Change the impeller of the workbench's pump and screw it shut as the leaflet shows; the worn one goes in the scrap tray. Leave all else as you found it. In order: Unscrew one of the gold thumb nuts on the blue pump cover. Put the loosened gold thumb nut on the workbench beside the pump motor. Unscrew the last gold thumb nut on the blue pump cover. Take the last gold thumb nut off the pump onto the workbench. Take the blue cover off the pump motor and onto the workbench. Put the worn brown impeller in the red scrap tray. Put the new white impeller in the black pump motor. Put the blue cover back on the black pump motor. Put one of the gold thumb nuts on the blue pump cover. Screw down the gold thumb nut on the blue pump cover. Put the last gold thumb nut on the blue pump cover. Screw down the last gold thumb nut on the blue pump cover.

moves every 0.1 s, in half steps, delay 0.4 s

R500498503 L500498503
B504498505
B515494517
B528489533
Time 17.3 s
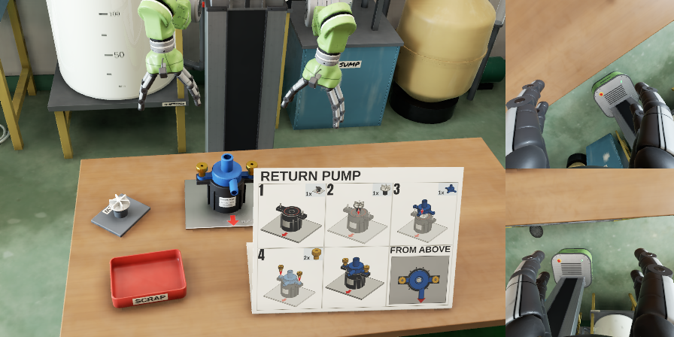C541 R456712559507600494401506488126t518426647i518574647m482574647r482426647e460679634 L551712554490599496411492545126t518574647i518426647m482426647r482574647e560676629

B538486545
L500508487 B543484550
B543484548
B535487541
B523491528
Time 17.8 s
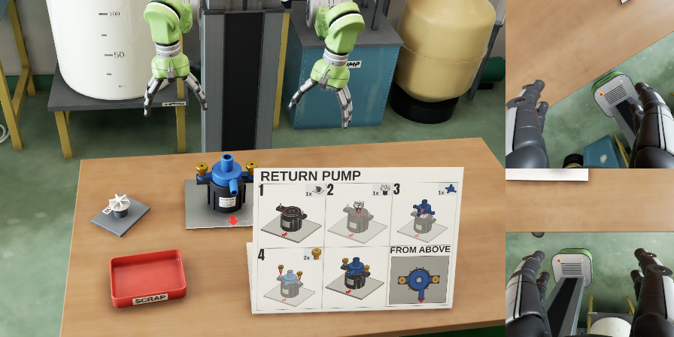C541 R465711545508600494402506479126t518426647i518574647m482574647r482426647e462679619 L560711549490599495408493538126t518574647i518426647m482426647r482574647e561676623

hold
hold
R499494511
hold
hold
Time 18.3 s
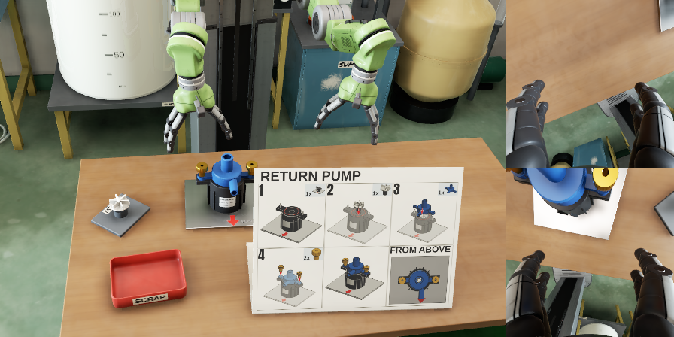C541 R479712522508600497406506467126t518426647i518574647m482574647r482426647e466679598 L573713537490599495404492526126t518574647i518426647m482426647r482574647e564676614

hold
hold
hold
hold
hold
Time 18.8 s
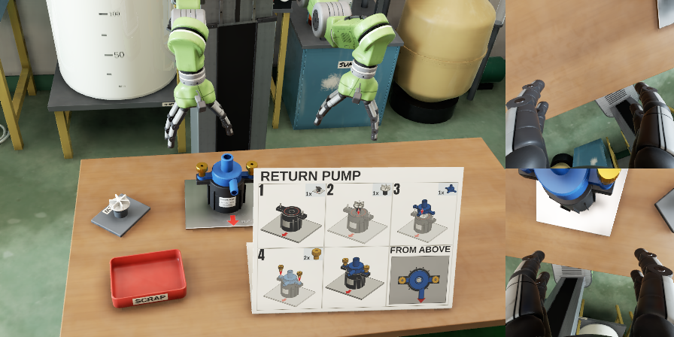C541 R478712524508600496406507467126t518426647i518574647m482574647r482426647e466679597 L572712539491599494404492526126t518574647i518426647m482426647r482574647e565676614

R511480491496498498500
R525460477491498495500
R538440464484496493500
R547432457477492490500
R555424453467490488500
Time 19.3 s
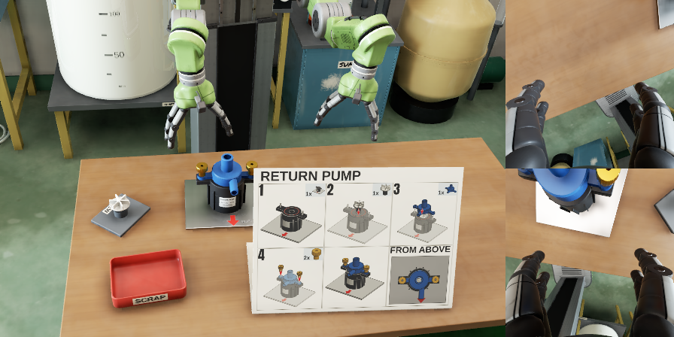C541 R478711524508600496406507467126t518426647i518574647m482574647r482426647e466679598 L572712539491599494404492526126t518574647i518426647m482426647r482574647e564676614

R558424451463492486500
R560428447460490486500
R560432444460490486500
R563436442459490487500
R565440440459490487500
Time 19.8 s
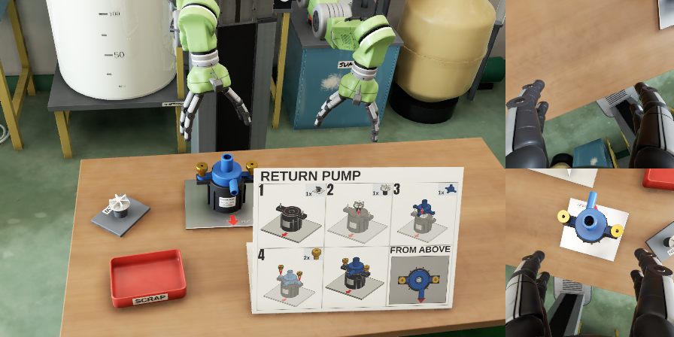C541 R491694512517595476409507460126t518426647i518574647m482574647r482426647e469676592 L572712539491599494404492526126t518574647i518426647m482426647r482574647e564676614

R566442439462492487500
R568446438466494489500
R570448437474496493500
R571452435481498495500
R573456431488498497500
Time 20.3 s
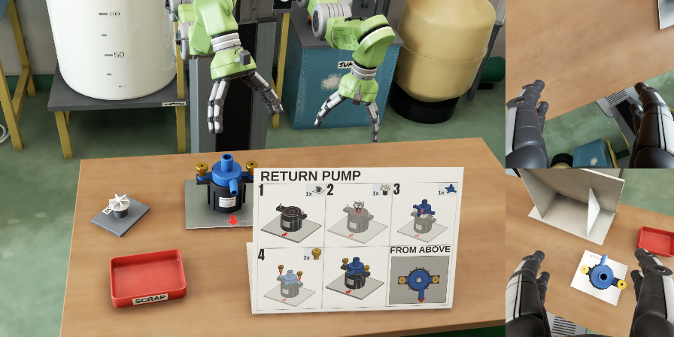C541 R510675493532577445413500450126t518426647i518574647m482574647r482426647e475680581 L572712539491599494404492526126t518574647i518426647m482426647r482574647e564676614

R575460430
R576464429
R576468429
R576474429
R576482429
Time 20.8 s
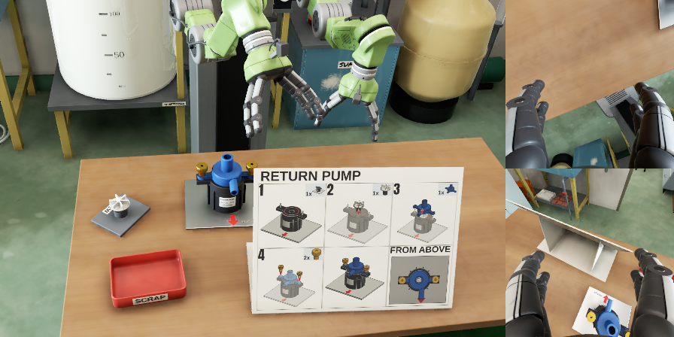C541 R528664475536567436415496448126t518426647i518574647m482574647r482426647e482675571 L572712539491599494404492526126t518574647i518426647m482426647r482574647e564676614

R576490429
R573498431
R560504444
R544508459
R528510475e519482479 Le502498496
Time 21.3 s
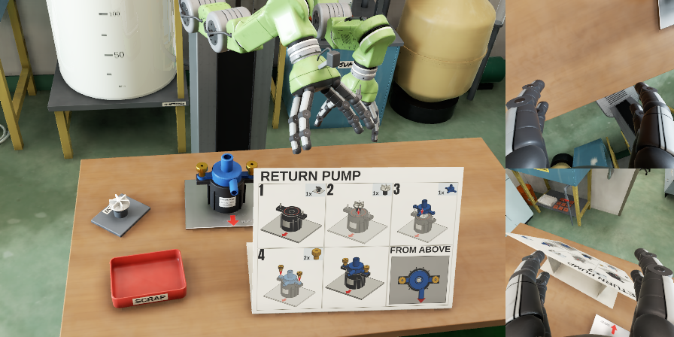C541 R551657453536568436415496448126t518426647i518574647m482574647r482426647e497653553 L572712539491599494404492526126t518574647i518426647m482426647r482574647e564676614

R514508486
R505504493
R500500500
hold
hold
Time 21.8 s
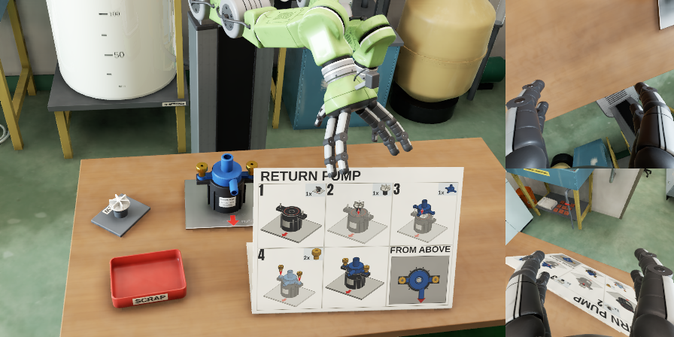C541 R562659442536567435415496448126t518426647i518574647m482574647r482426647e504642547 L572712539491599494404492526126t518574647i518426647m482426647r482574647e564676614

hold
hold
R495498504
hold
R497498505
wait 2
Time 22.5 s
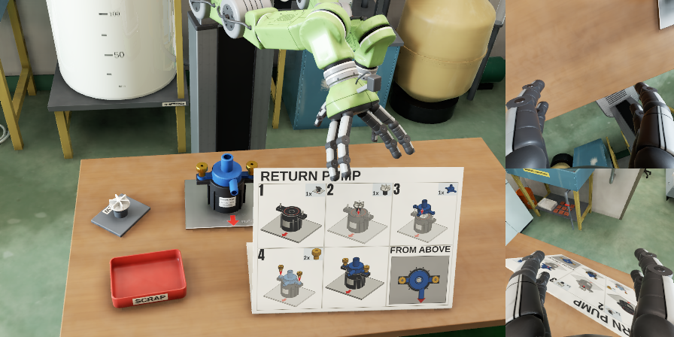C541 R563659442536567435415496448126t518426647i518574647m482574647r482426647e504642547 L572712539491599494404492526126t518574647i518426647m482426647r482574647e564676614

R498498504
R486496511t500505500i500495500m500495500r500505500
R469494525t500511500i500489500m500489500r500511500
R447494540506502501500t500512500i500489500m500489500r500511500
R427496553512506503500t500510500i500489500m500489500r500511500
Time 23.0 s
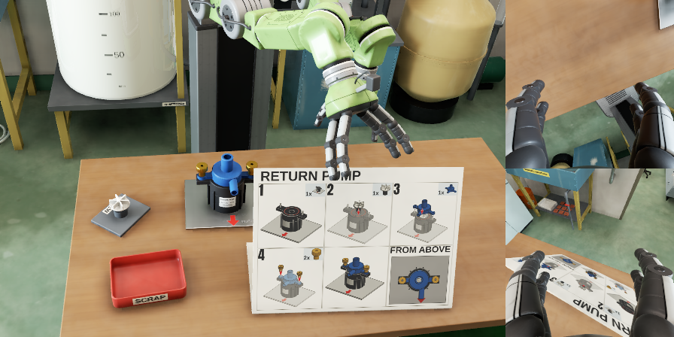C541 R562659442536567435415496448126t518426647i518574647m482574647r482426647e504642547 L572712539491599494404492526126t518574647i518426647m482426647r482574647e564676614

R415500560518508503500t500507500i500489500m500489500r500511500
R411508561522508505500t500505500i500489500m500489500r500511500
R409514563526508507500t500505500i500489500m500489500r500511500
R412520563527510509500t500506500i500489500m500489500r500511500
R412526563532514511500t500507500i500489500m500489500r500511500
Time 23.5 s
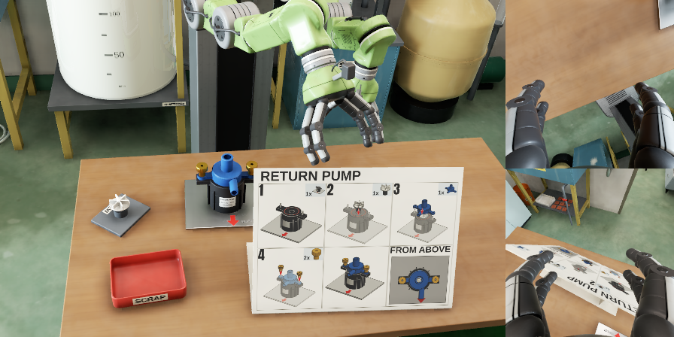C541 R550658451534570438413498450103t518440647i518560647m482560647r482440647e499651550 L572712539490599494404492526126t518574647i518426647m482426647r482574647e564676614

R414528562532514511500t500508500i500489500m500489500r500511500e469496512
R414530562532514511500t500509500i500489500m500489500r500511500e470498514
R414536562531514513500t500509500i500488500m500488500r500512500e469492519 Le500500497
R414540559531514513500t500509500i500488500m500488500r500512500
R417544559528514513500t500509500i500487500m500487500r500513500
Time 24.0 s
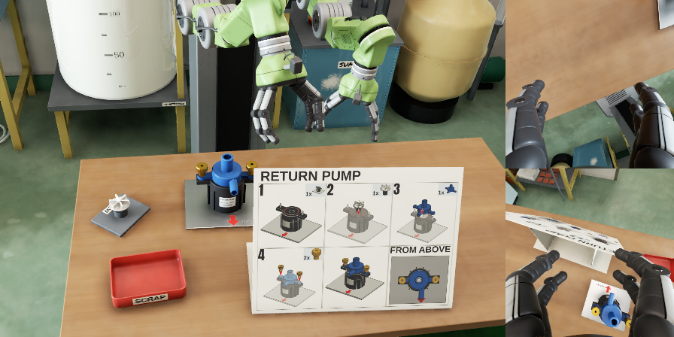C541 R524665470523586455408503461074t518451647i518542647m482542647r482458647e487655557 L572712539490599494404492526126t518574647i518426647m482426647r482574647e564676614

R419548559526514513500t500512500i500487500m500487500r500513500
R420550557524512511500t500512500i500488500m500488500r500512500
R421554555520510509500t500513499i500494499m500494499r500506499
R426556554516508507500t500513499i500495499m500495499r500505499
R436552548511506507500t500502499i500495498m500495498r500505498
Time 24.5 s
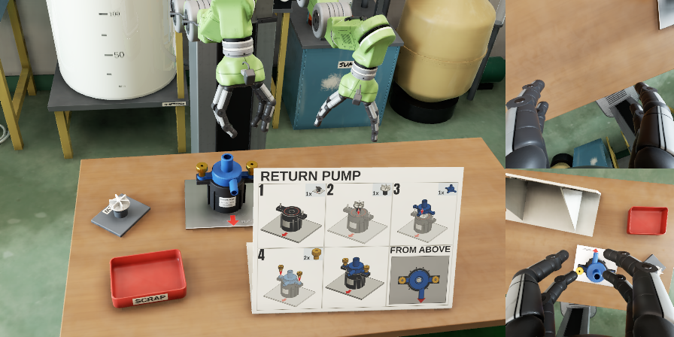C541 R501676486509596475404502473042t518466647i518524647m482524647r482476647e478656566 L572712539490599494404492526126t518574647i518426647m482426647r482574647e564676614

R449542538t500504499i500489497m500489497r500511497
R464534529t500503500i500499500m500500501r500501500
R478522518t500504500i500502501m500502501r500498501
R488514510t500503501i500505502r500495502
Rt500501500i500498500m500498499r500502500
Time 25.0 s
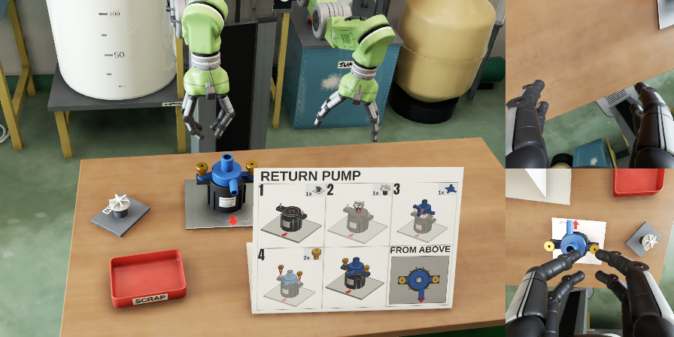C541 R483690499502599485402499479018t518478646i518513645m482513645r482487645e471662577 L572712539491599494404492526126t518574647i518426647m482426647r482574647e564676614

Rt500506498i500489496m500489496r500511496
Rt500501500i500499500m500499500r500501500
Ri500504501m500504501r500496501
hold
hold
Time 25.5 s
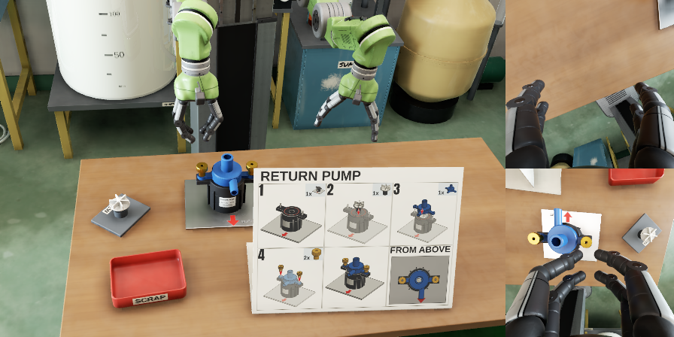C541 R479693501502599486402499480011t518484646i518511645m482511645r482489645e469664579 L572712539491599494404492526126t518574647i518426647m482426647r482574647e564676614

R503498503m500502501
hold
hold
hold
R507516489506518498500e506504475
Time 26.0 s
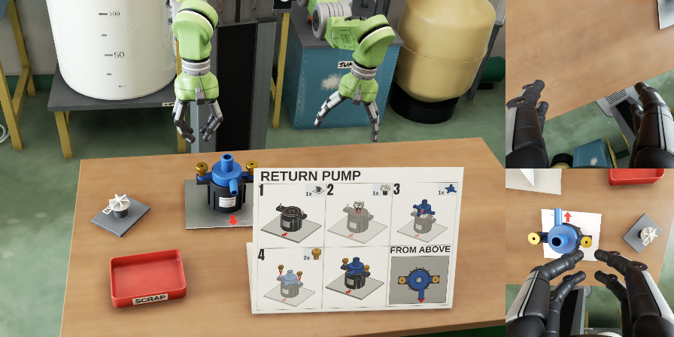C541 R480693501502599486402499480014t518484646i518515646m482515646r482485646e469664579 L572712539491599494404492526126t518574647i518426647m482426647r482574647e564676614

R511536476513538497500
R512552467519552498500
R512560470520556499500
R507556484511538501500e506488475 Le500502497
R503542497e502498499 Le500504497
R499528506497502500500
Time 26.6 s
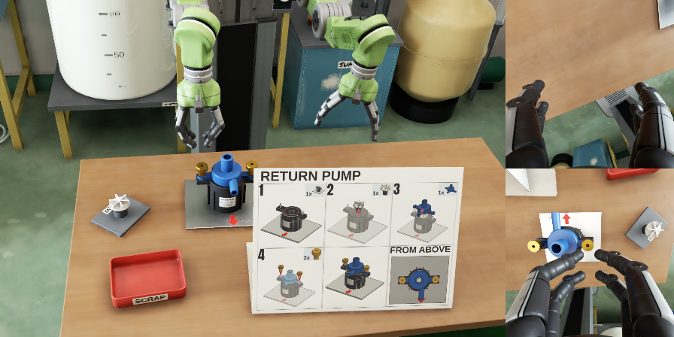C541 R481699498501600493400501498014t518484646i518515646m482516647r482485646e471663572 L572712539491599494404492526126t518574647i518426647m482426647r482574647e564676614

R499518506
Rr500497501
R503504500
Rr500496501
hold
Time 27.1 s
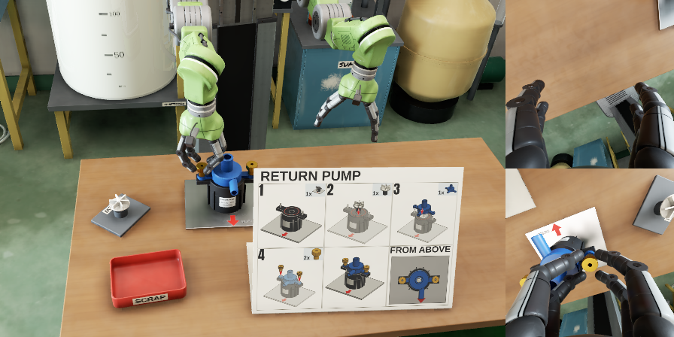C541 R482710494500600501402500520014t518484646i518515646m482516647r482487646e471662569 L572712539491599494404492526126t518574647i518426647m482426647r482574647e564676614

Rt500502500i500498500m500497500r500500501
Rt500505500i500496500m500495500r500503501
Rm500494500
Rt500505500i500495500m500494500r500504500
Rt500505500i500495500m500494500r500505500
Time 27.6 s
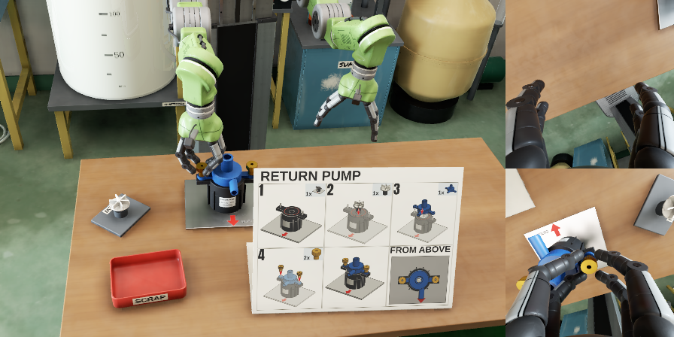C541 R482711494501600500402501520014t518484646i518515646m482516647r482488646e471663570 L572712539491599494404492526126t518574647i518426647m482426647r482574647e564676614

Rt500505500m500499499r500505500
R500498503500492500500t500505500i500495500m500500499
R500500503500452500500t500502499i500497499m500494498r500504498
R500500503500406500500t500506497i500489495m500486495r500511495
R500500503500384500500t500508495i500485492m500482493r500516492
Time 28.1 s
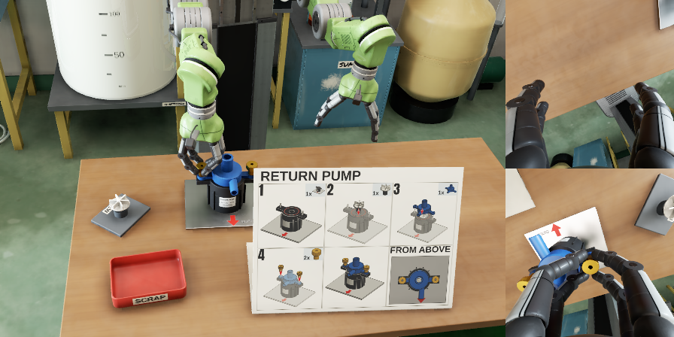C541 R483712494500600500402500520002t518491646i518510647m482510647r482492647e471663570 L572712539491599494404492526126t518574647i518426647m482426647r482574647e565676614

R501498502500382500500t500510495i500482491m500482491r500518491e502526490
R501498502500380500500t500511495i500482491m500481491r500520490
R503496503500380500500i500484492m500483491
R503498503500380500500t499509495r500518490e502502496
R503498503500380500500t499510495i500483491m500483491r500519490
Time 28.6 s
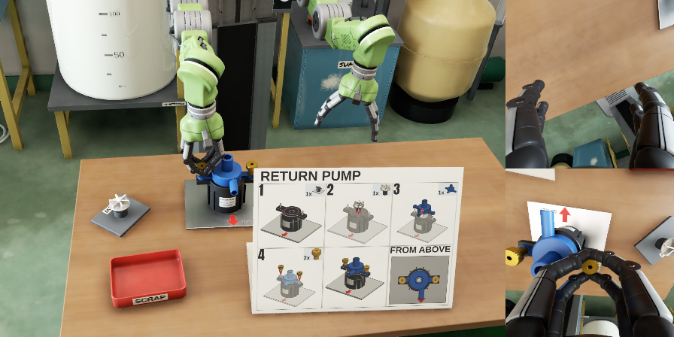C541 R483712494500600500412500453000t519496645i518506646m482504646r482495646e472668569 L572712539491599494404492526126t518574647i518426647m482426647r482574647e565677614

R503498503500380500500e500502497
R503498503499380498500e500500497
R503498503500380500500e500498497
R503498503500380500500i500482491m500483491r500520489e500498497
R503498503500380500500
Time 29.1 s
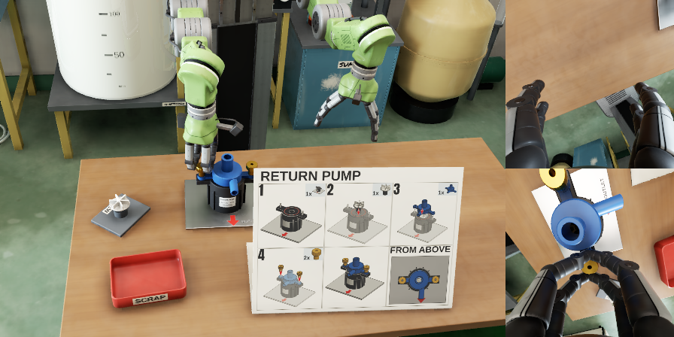C541 R482712494500600500492500400000t519497645i518505645m482503645r482496646e472670568 L572712539491599494404492526126t518574647i518426647m482426647r482574647e564677614

R501498504500380500500e502502496
R501498504500380500500e502498496
R500500503500380500500t499510495m500482490e500498497
R500500503500380500500e502500496
R500498503500380500500e503500497
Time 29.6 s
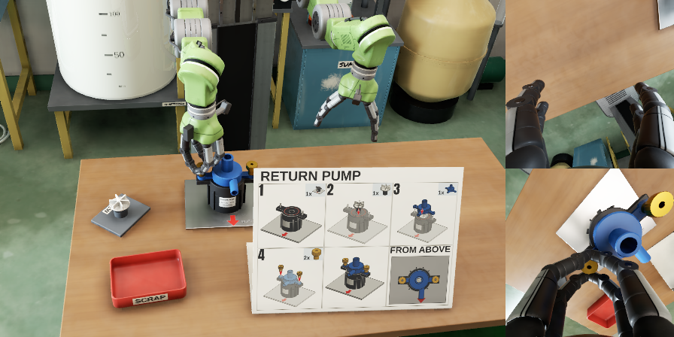C541 R483712494500600500586500449000t519498645i518504646m482502645r482495647e472670568 L572712539491599494404492526126t518574647i518426647m482426647r482574647e565677614

R501500502500380500500i500482490e503500497
R501500502498380501500e503500497
R501498502498380501500e503502497
R501500502500380500500e502502496
R501500502500380500500e502500496
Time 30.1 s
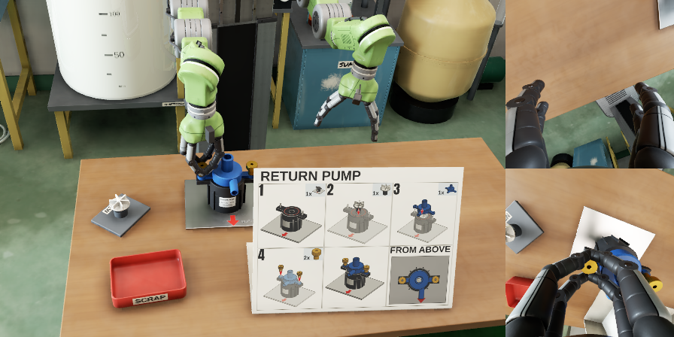C541 R483712494500600500583500555000t519498645i518504646m482502645r482495647e472670568 L572712539491599494404492526126t518574647i518426647m482426647r482574647e565677614

R501500502500380500500
R501500502500380500500
R501500502500388500500
R501500502499428498500
hold
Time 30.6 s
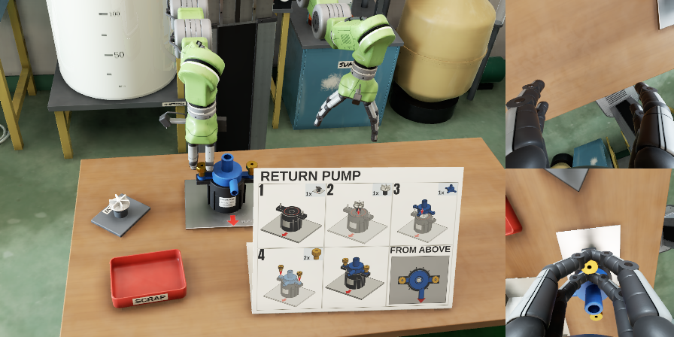C541 R483712495500600500476500597000t519499645i518505646m482502645r482495647e472671568 L572712539491599494404492526126t518574647i518426647m482426647r482574647e565676614

R501500502500496500500
hold
Rm500483491
R501498502t499504497i500487493m500490494r500513492
R501496502t499494501i500499498m500502499r500501498
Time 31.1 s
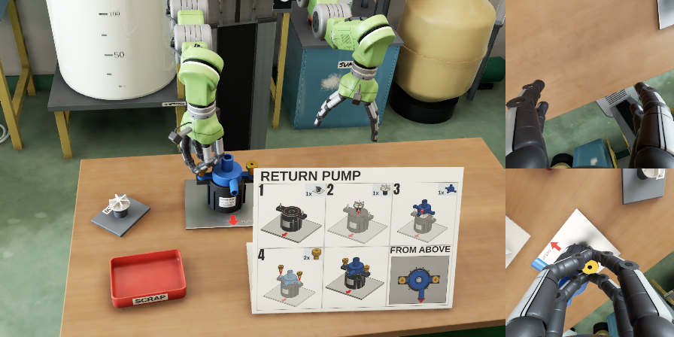C541 R483712494500600500422500562000t519499645i518505646m482502645r482495647e472674567 L572712539491599494404492526126t518574647i518426647m482426647r482574647e565676614

R501492502t499488502i500507500m500511501r500492500
R501488502500510500500t499488503i500509501m500512502r500490501
R501484502500552500500t499489502i500509501m500512502r500489501
R501486504500596500500t500496501i500507501m500509501r500493501
R499492506500616500500t500499500i500503501m500503501r500498501
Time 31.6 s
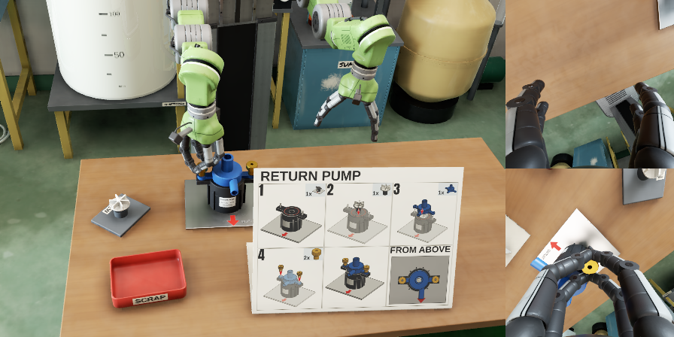C541 R483712494500600500421500562000t519497644i518505645m482503645r482496645e472673567 L572712539491599494404492526126t518574647i518426647m482426647r482574647e565677614

R498498504500620500500t500501500i500500501m500499500r500501500
R498500501500620500500i500498500
R500498500500620500500
R501498502500620500500
R501498504500620500500m500499500
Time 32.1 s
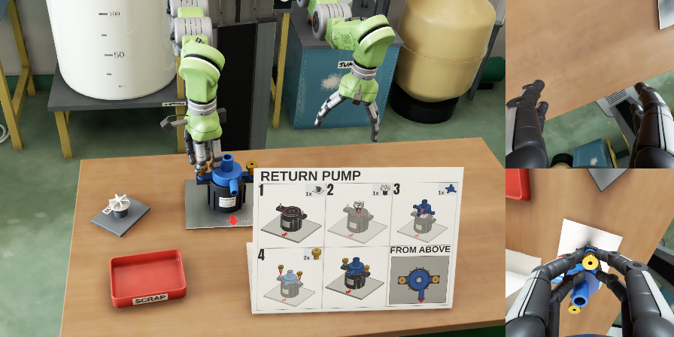C541 R483709495500600500480500598014t518485647i518516647m482517647r482485647e472667568 L572712539491599494404492526126t518574647i518426647m482426647r482574647e565676614

R501498504500620500500e502490499
R500498503500620500500e502502496
R501500502500620500500e502504493
R501498502500620500500e502500496
R501498502500620500500e502498496
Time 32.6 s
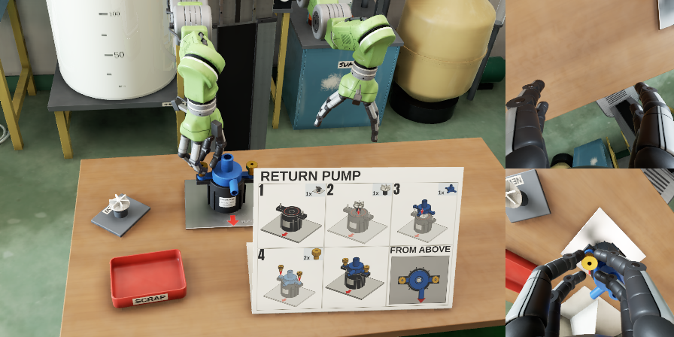C541 R483709494500600500580500560012t518486647i518514647m482513647r482486646e471661570 L572712539491599494404492526126t518574647i518426647m482426647r482574647e565677614

R500496503500620500500e502498496
R500498503500620500500e500500497
R500498503500620500500e500502497
R501498502500620500500e500500497
R500498503500618500500e500500497
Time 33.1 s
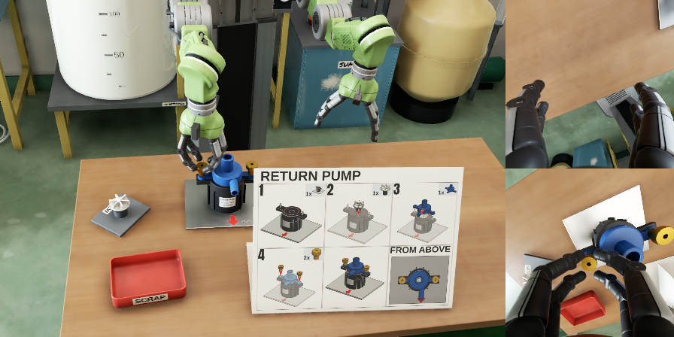C541 R483709494500600500589500454010t518486647i518512646m482514647r482486646e472661570 L572712539491599494404492526126t518574647i518426647m482426647r482574647e565677614

R500498503500620500500e500500497
R500498503500620500500e500500497
R500498503500620500500e502500499
R500500503500620500500e502502499
R500506503498622501500e500504500
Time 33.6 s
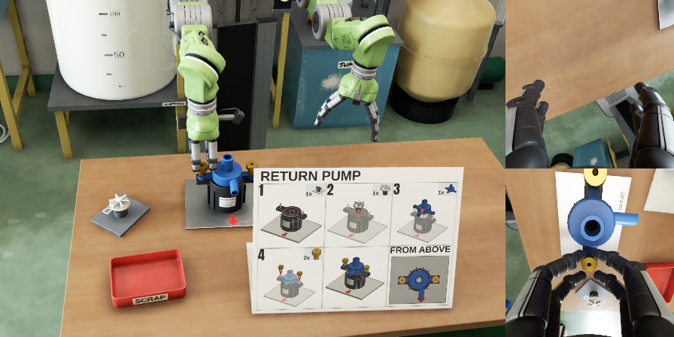C541 R483709494500600500509500400011t518486647i518513647m482514647r482486646e472661569 L572712539491599494404492526126t518574647i518426647m482426647r482574647e565677614

R500510503498620501500e500504500
R501510504500620500500e500504500
R503506503500612500500e502502499
R501504502500570500500
R501500502500526500500
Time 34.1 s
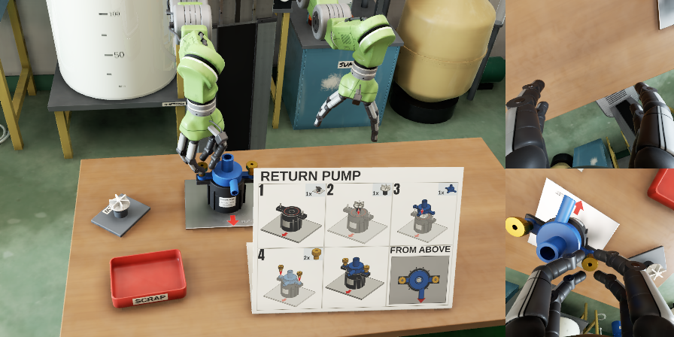C541 R483710494500600500414500449011t518486647i518513647m482514647r482486646e471662569 L572712539491599494404492526126t518574647i518426647m482426647r482574647e565677614

Rr500497501
Rr500496501
Rt500504500i500497500m500497500r500500501
Rt500506500i500495500m500495500r500503501
Rt500506500i500495500m500495500
